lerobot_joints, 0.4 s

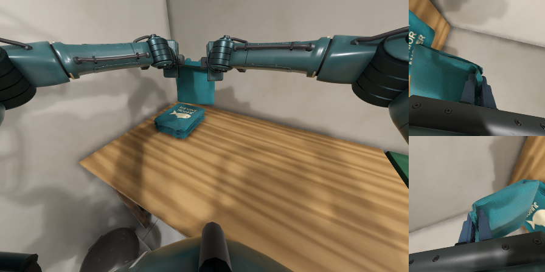R joints 113 10 -107 72 47 -48 -11, 706 12 1082, 93 17 -32, -31 -6 -95, 8. L joints 113 27 -107 77 45 -48 -16, 733 147 1084, 95 -1 -32, 32 0 95, 9. Torso joints 270. Base. Head 3 39. Camera 115 5 1209, 77 4 -63, 5 -100 0
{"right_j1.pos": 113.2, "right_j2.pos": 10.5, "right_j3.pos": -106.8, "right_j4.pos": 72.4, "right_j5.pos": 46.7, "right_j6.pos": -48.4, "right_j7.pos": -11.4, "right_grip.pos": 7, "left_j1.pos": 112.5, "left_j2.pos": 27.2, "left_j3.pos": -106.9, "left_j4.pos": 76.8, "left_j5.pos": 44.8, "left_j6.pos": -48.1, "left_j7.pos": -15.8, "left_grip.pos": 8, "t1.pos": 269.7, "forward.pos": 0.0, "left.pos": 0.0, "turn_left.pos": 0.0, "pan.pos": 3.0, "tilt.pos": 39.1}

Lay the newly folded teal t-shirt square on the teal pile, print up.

{"right_j1.pos": 108.4, "right_j2.pos": 3.7, "right_j3.pos": -107.1, "right_j4.pos": 60.5, "right_j5.pos": 37.1, "right_j6.pos": -44.1, "right_j7.pos": -6.8, "right_grip.pos": 4, "left_j1.pos": 107.1, "left_j2.pos": 25.5, "left_j3.pos": -105.8, "left_j4.pos": 65.4, "left_j5.pos": 36.7, "left_j6.pos": -36.2, "left_j7.pos": -15.0, "left_grip.pos": 5, "t1.pos": 269.7, "forward.pos": 0.0, "left.pos": 0.2, "turn_left.pos": 0.0, "pan.pos": 3.1, "tilt.pos": 39.2}
